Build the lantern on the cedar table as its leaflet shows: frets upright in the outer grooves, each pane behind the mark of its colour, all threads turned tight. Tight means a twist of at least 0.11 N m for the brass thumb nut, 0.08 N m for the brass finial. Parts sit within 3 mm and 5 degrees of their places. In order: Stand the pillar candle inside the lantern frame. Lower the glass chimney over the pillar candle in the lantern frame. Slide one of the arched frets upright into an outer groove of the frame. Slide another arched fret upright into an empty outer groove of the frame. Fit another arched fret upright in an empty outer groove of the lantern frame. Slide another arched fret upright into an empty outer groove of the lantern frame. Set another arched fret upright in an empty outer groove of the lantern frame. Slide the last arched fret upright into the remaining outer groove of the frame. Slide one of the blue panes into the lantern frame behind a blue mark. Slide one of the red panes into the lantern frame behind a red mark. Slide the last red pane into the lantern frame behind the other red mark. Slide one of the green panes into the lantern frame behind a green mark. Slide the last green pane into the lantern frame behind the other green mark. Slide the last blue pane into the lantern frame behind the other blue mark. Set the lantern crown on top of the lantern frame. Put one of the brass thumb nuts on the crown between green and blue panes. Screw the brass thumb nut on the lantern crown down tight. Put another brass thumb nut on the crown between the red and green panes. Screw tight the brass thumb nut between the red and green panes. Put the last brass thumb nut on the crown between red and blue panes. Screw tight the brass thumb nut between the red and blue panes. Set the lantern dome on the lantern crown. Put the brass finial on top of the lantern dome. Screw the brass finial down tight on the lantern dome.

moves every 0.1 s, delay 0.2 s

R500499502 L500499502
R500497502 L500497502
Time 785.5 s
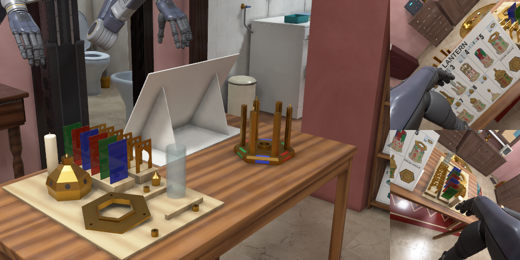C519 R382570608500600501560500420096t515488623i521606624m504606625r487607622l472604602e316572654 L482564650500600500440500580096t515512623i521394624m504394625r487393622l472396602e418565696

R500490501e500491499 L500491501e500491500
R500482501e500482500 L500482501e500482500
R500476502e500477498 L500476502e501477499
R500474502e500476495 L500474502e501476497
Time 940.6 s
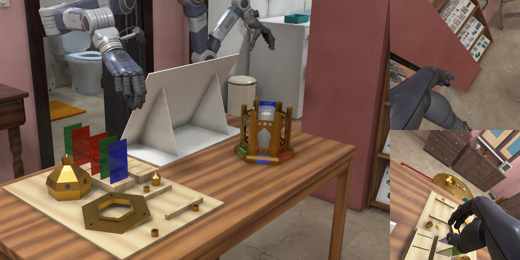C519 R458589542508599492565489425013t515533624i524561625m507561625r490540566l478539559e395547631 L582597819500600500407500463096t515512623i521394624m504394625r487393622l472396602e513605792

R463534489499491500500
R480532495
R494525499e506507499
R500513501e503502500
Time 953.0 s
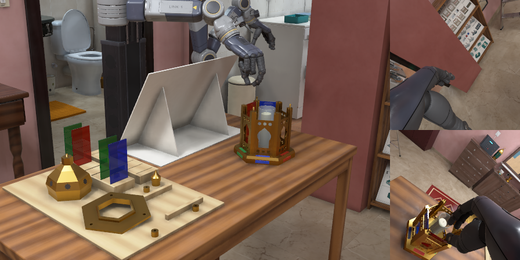C519 R544578598510599494576488436013t515533624i524561625m506561625r490540566l478539559e439532619 L582597819500600500407500463096t515512623i521394624m504394625r487393622l472396602e512604791

R453483467e462498501
R448494464e460505503
R446497464500501500500e459507506
R446496466e462506508
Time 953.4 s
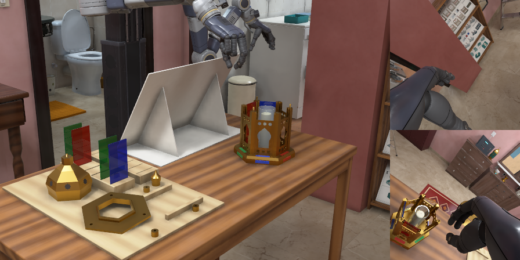C519 R525569584510599494576489436013t515533624i524561625m506561625r490540566l478539559e423530619 L582597819500600500407500462096t515512623i521394624m504394625r487393622l472396602e513605792

R445496468e465505510
R444497471
R442497474500501501500
R441497477e471507513
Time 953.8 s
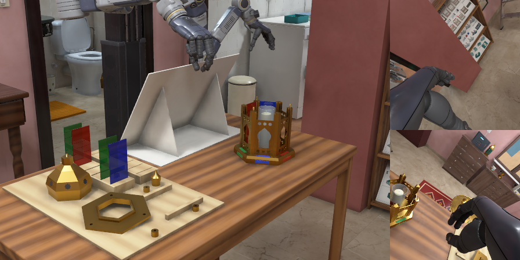C519 R501568570510599493575488435013t515533624i524561625m506561625r490540566l478539559e406533624 L582597819500600500407500462096t515512623i521394624m504394625r487393622l472396602e513605792

R439498480e471507515
R438498483e471506517
R438498485500501500500
R438498487
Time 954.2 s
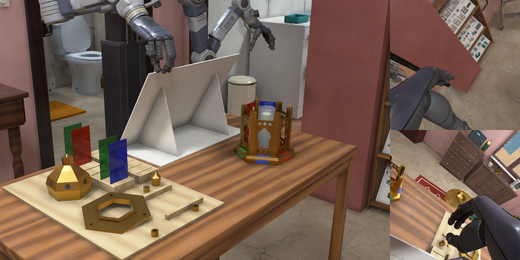C519 R475567560509599493575489435013t515533624i524561625m506561625r490540566l478539559e393536630 L582597819500600500407500463096t515512623i521394624m504394625r487393622l472396602e513605792

R438498488
R438499488e484502513
R439502488
R445515489
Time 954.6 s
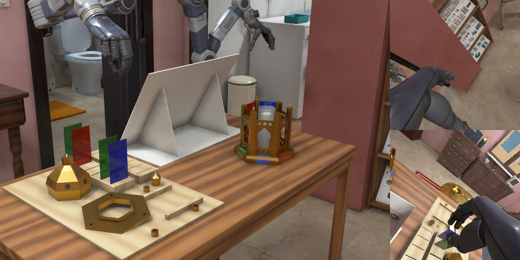C519 R448567554509599493574489434013t515533624i524561625m506561625r490540566l478539559e384539637 L582597819500600500407500463096t515512623i521394624m504394625r487393622l472396602e513605792

R454532491500501501500
R472548495e497523508
R488557499e500528508
R497560501e504531507
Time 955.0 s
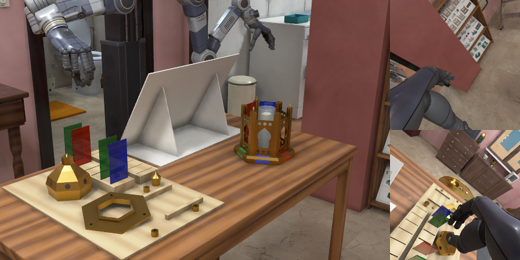C519 R428580550509599493574489433013t515533624i524561625m506561625r490540566l478539559e381546641 L582596819500600500407500463096t515512623i521394624m504394625r487393622l472396602e513605792

R500556501e507529505
R501543502e506521504
R500528502
R500513502
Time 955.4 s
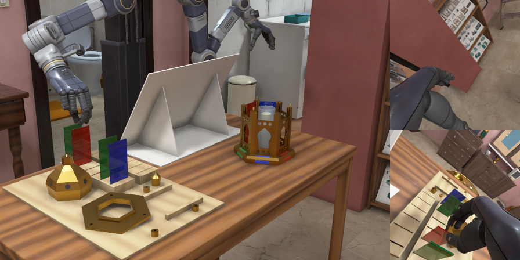C519 R428604550509599493574489433013t515533624i524561625m506561625r490540566l478539559e384558643 L582597819500600500407500463096t515512623i521394624m504394625r487393622l472396602e513605792

hold
hold
R499498501
hold
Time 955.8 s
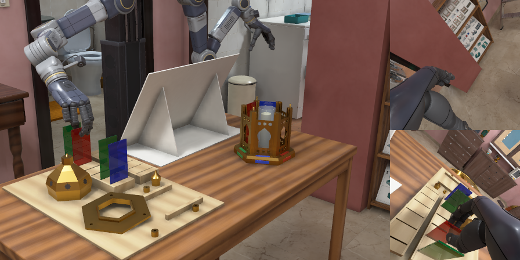C519 R428607550508599493574489433013t515533624i524561625m506561625r490540566l478539559e384560644 L582597819500600500407500463096t515512623i521394624m504394625r487393622l472396602e513605792

hold
Rt500505500i499495500m500495500
hold
Ri500495500m500495500
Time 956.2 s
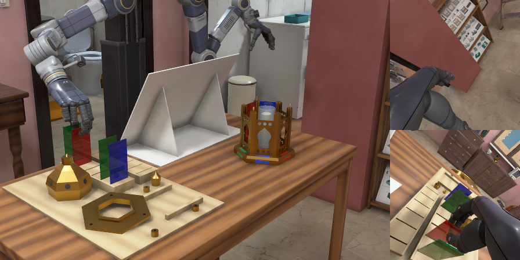C519 R428607550508599493574489433012t515533624i524560625m506561625r490540566l478539559e384560644 L582597819500600500407500463096t515512623i521394624m504394625r487393622l472396602e513605792

Rt500504500i500495500m500495500
Rt500504500i500495500m500495500
Rt500504500i500495500m500495500
R500495501t500503499i499498499m500498499
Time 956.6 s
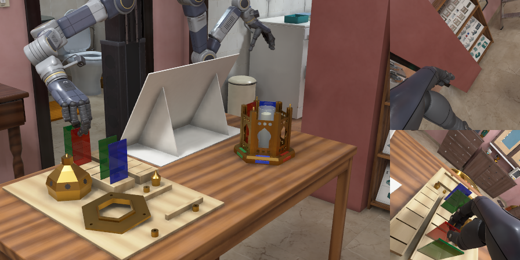C519 R428607550508599493574489433001t515538625i524554626m506554626r490540566l478539559e384560644 L582597819500600500407500463096t515512623i521394624m504394625r487393622l472396602e513605792

R500487501t501510496i498496498m500496497r500500498l501500498
R500472501t502517493i498494497m499494496r500500497
R499454501t502517493i498493497m499493496l501500497e493478497
R508446503i498491496m499492496r500500497e493472496
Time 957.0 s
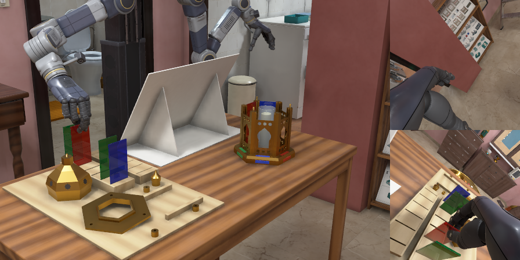C519 R428601550508599493574489433000t515539624i523553626m506553625r490540564l479539558e383557643 L582597818500600500407500463096t515512623i521394624m504394625r487393622l472396602e513605792

R524450507r500500497l501500498e497474494
R540462510l500500498e503481491
R553476512t502516494r500500497l500500498e507487490
R559484514e511488487
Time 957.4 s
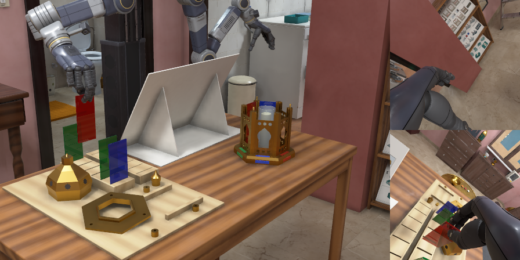C519 R437581552508599493574489433000t515540624i523553625m506553625r490540561l479539555e382547641 L581596819500600500407500462096t515512623i521394624m504394625r487393622l472396602e513605792

R561486514r500501497l500501498e515489485
R560485514e519488483
R560485515499499499500e522487482
R560486515i499492497r500501499l500501498e525484481
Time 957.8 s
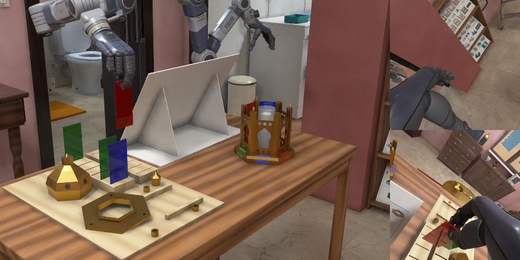C519 R463575558508599493574489433000t515540624i523553625m506553625r490541558l479540553e389542634 L582597819500600500407500463096t515512623i521394624m504394625r487393622l472396602e513604792

R560487515
R560486514
R560485514t501516494r499501499l500501499
R560486514e542482484
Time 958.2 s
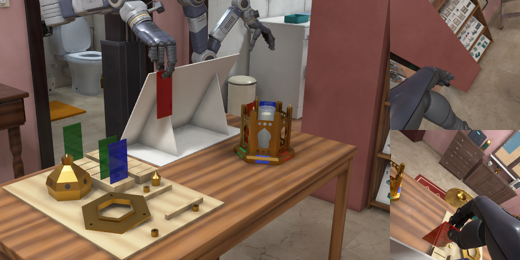C519 R490569564509599493574489434000t515540624i524553625m506553625r490541557l478541551e401535626 L582597819500600500407500462096t515512623i521394624m504394625r487393622l472396602e513605792

R560487514
R560487514
R560487515
R560487514e554487497
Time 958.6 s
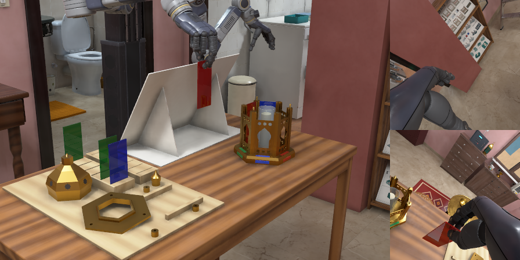C519 R517564569508599493574489434000t515540624i524553625m506553625r490542556l478542550e421529620 L582597819500600500407500463096t515512623i521394624m504394625r487393622l472396602e513605792

R560487514e558487501
R560487515e560490506
R560487515e562492512
R557495513e560496517
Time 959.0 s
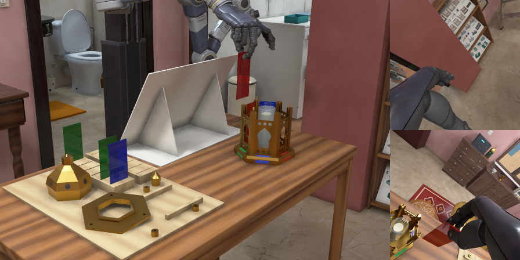C519 R543559575508599493574489434000t515540624i524553625m506553625r490542556l478542550e446524620 L582597819500600500407500463096t515512623i521394624m504394625r487393622l472396602e513605792

R552508512
R538519509
R518525504
R503521500
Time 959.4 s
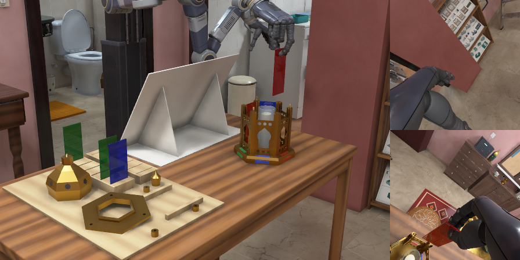C519 R566561580508599493574489434000t515540624i524552625m506553625r490542556l478542550e469524628 L582597819500600500407500462096t515512623i521394624m504394625r487393622l472396602e513605792

R497510499
hold
R498499501
hold
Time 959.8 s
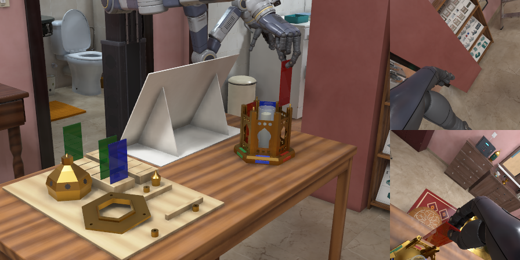C519 R567567580509599493574489434000t515540624i524552625m506553625r490542556l478542550e469527628 L582597819500600500407500463096t515512623i521394624m504394625r487393622l472396602e513605792

R499503501
R498508501501501500500
R498509501
hold
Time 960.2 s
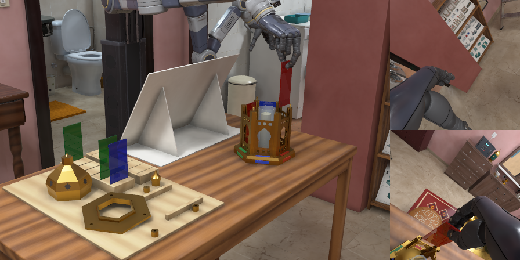C519 R567569580508599493574489434000t515540624i524552625m506553625r490542556l478542550e469528628 L582597819500600500407500462096t515512623i521394624m504394625r487393622l472396602e513605792

hold
hold
hold
hold
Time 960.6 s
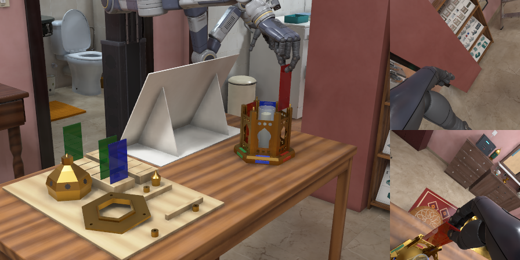C519 R567570581508599494574489433000t515540624i524552625m506553625r490542556l478542550e469529628 L582597819500600500407500463096t515512623i521394624m504394625r487393622l472396602e513605792

R498500500
hold
R499501500
R499502501
R499503501
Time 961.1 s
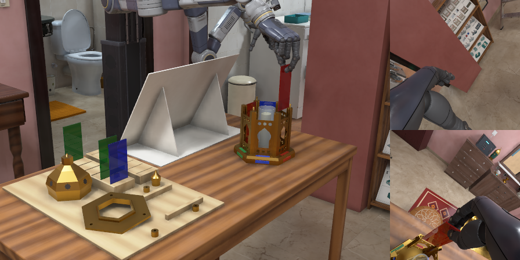C519 R567570580508599494574489433000t515540624i524552625m506553625r490542556l478542550e469529628 L582597819500600500407500463096t515512623i521394624m504394625r487393622l472396602e513605792

hold
hold
hold
R498513501t502516494i497491497m500493497r500501500
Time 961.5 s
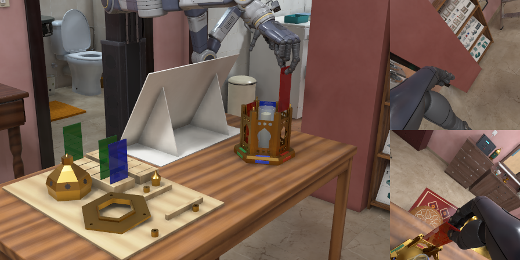C519 R567572580508599494574489433000t515540624i524552625m506553625r490542556l478542550e469530628 L582597819500600500407500463096t515512623i521394624m504394625r487393622l472396602e513605792

R498528501
R499540500e501516501
R499544500
R499546501
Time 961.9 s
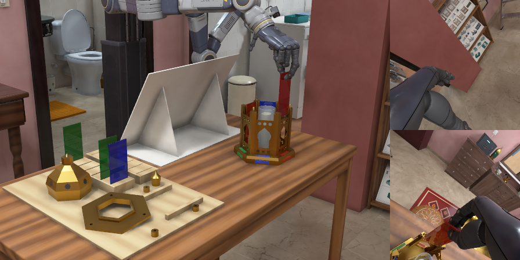C519 R567580580508599494574489433000t515540624i523552626m506553625r490543556l478542550e469534628 L582597819500600500407500463096t515512623i521394624m504394625r487393622l472396602e513605792

R498544501
R498533501
R499521501
R499509501
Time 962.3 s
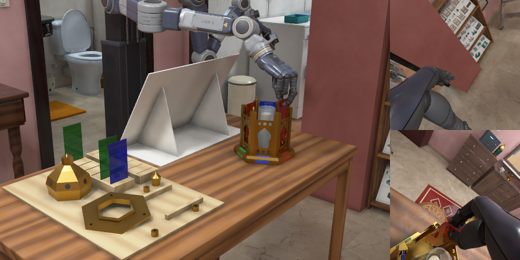C519 R567599580508599494574490433000t515540624i523552626m507553625r490543556l478542550e470544629 L582597819500600500407500463096t515512623i521394624m504394625r487393622l472396602e513605792

hold
hold
hold
hold
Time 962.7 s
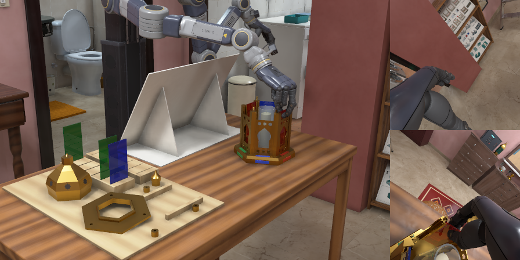C519 R567603580508599494574489433000t515540624i523552626m507553625r490543556l478542550e470545629 L582597819500600500407500463096t515512623i521394624m504394625r487393622l472396602e513605792

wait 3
Rt501508497i499496498m500496498
Rt500501500i500499500m500499500
Rt500498500i500502500m500502500
Rt500498500i500503500m500503500
Rt500497500i500504500m500504500
Rt500494500i500508500m500507500r500499502l500499501
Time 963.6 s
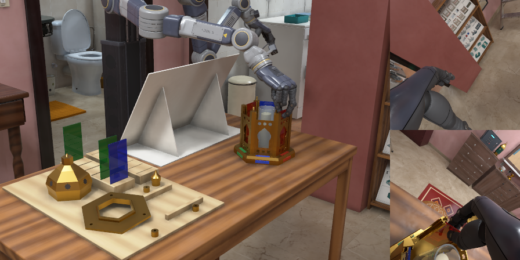C519 R567603580508599494574489433002t515537624i523554626m507555626r490543556l478542550e470545629 L582597819500600500407500463096t515512623i521394624m504394625r487393622l472396602e513605792

Rt500496500i500506500r500500504l501498505
Rr500499504l500498504
Rr500497504l501498506
Rr500498504
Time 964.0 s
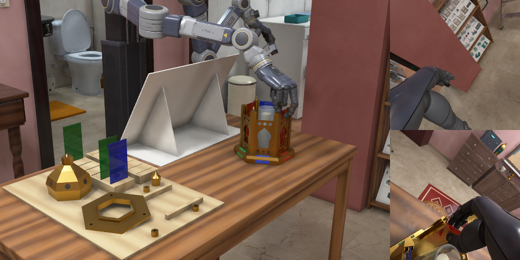C519 R567603580508599494574489433013t515533624i523561626m507561626r490542560l478540554e470545629 L582597819500600500407500463096t515512623i521394624m504394625r487393622l472396602e513605792

R499498501r500499505l501500504
Rl500500502
R499490500
R499478500r500500501l500500501
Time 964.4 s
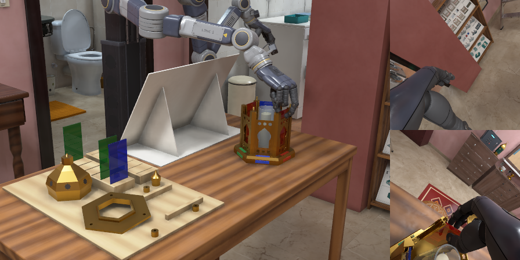C519 R567603581508599494574489433014t515533624i523561626m507561626r490540565l479539559e470545629 L582597819500600500407500463096t515512623i521394624m504394625r487393622l472396602e513605792

R499461500e497480497
R498446500e499471496
R493438499
R486437497
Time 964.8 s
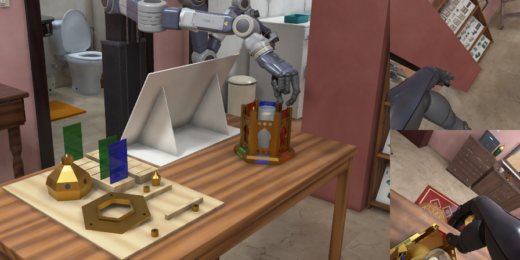C519 R567587580509599493574489433014t515532624i523561626m507562626r490540566l478539560e469537628 L582597819500600500407500463096t515512623i521394624m504394625r487393622l472396602e513605792

R472447491500500500500
R455463486e460483485
R442478481e448490484
R437486479e447496487
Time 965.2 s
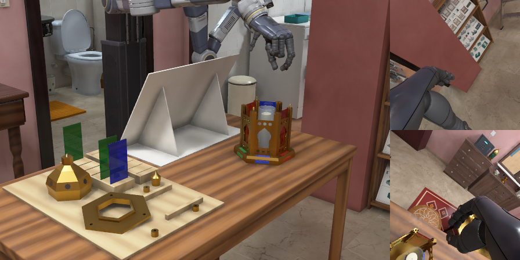C519 R556565577509599493574489433014t515532624i523561626m507562626r490540566l478539560e458527623 L582597819500600500407500463096t515512623i521394624m504394625r487393622l472396602e513605792

R437490479e448501492
R437492480e450501496
R437494482
R436496484
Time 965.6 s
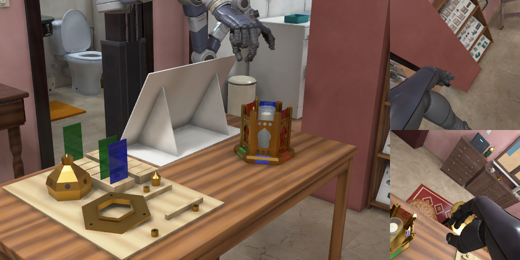C519 R529560567509599493574489433014t515532624i523561626m507562626r490540566l478539560e434526619 L582597819500600500407500462096t515512623i521394624m504394625r487393622l472396602e513605792

R435498486
R435501488e454506510
R435503491
R435506493
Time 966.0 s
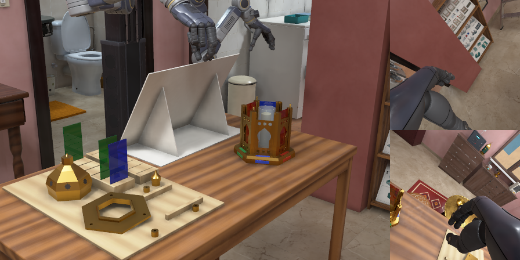C519 R501559561509599493574488433014t515532624i523561626m507562626r490540566l478539560e412529622 L582597819500600500407500463096t515512623i521394624m504394625r487393622l472396602e513605792

R436508495
R436510497e463514520
R435512498500499501500e465512522
R435513499e468514524
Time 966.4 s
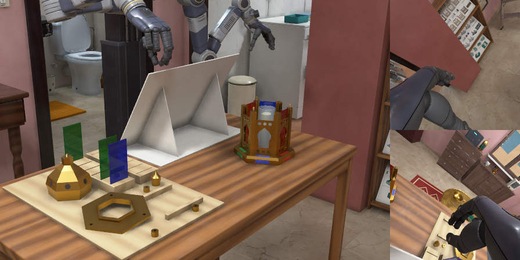C519 R473563558509599493574488433014t515532624i523561626m507562626r490540566l478539560e394535630 L582596819500600500407500463096t515512623i521394624m504394625r487393622l472396602e513605792

R436513499e473515523
R436512499e477513522
R436515499e481515521
R438517499e485515519
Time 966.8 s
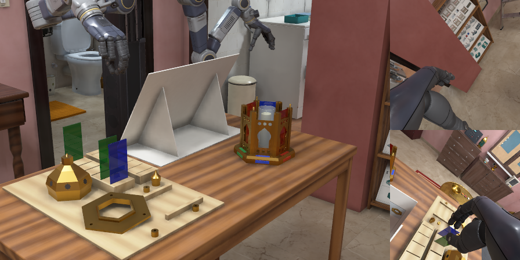C519 R445569557509599493574489434014t515532624i523561626m507562626r490540566l478539560e381541640 L582597819500600500407500463096t515512623i521394624m504394625r487393622l472396602e513605792

R448529499e490518516
R463545500e495524513
R479556501e500529511
R492559500e505530508
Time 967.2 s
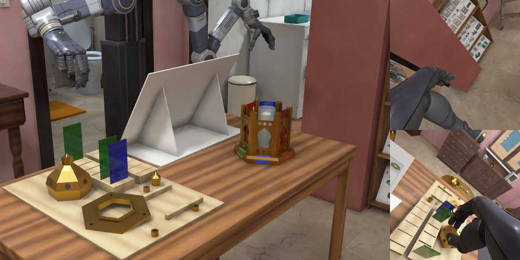C519 R423582556509599493574489434014t515532624i523561626m507562626r490540566l478539560e377550647 L581597819500600500407500463096t515512623i521394624m504394625r487393622l472396602e513605792

R499552501e507525505
R500538502e506518504
R500521502e504510502
R500508501
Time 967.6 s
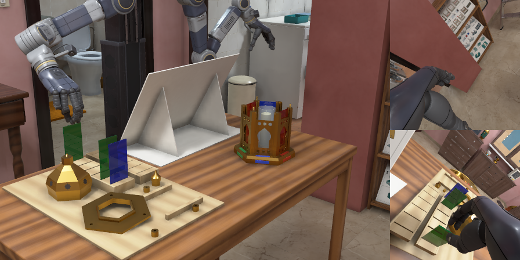C519 R421604556509599493574489434014t515532624i523561626m507562626r490540566l478539560e379561650 L582596818500600500407500463096t515512623i521394624m504394625r487393622l472396602e513605792

hold
hold
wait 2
Rt500504500i500495500m500495500
Ri500494500m500494500
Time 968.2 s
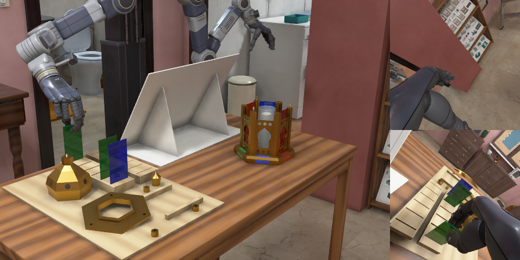C519 R421607556508599493574489434014t515532624i523561626m507562626r490540566l478539560e380562650 L582597819500600500407500463096t515512623i521394624m504394625r487393622l472396602e513604792

Rt500504500i500494499
Rt500504500i500493499m500494499
Rt500504500m500494500
Rt500504500i500496500
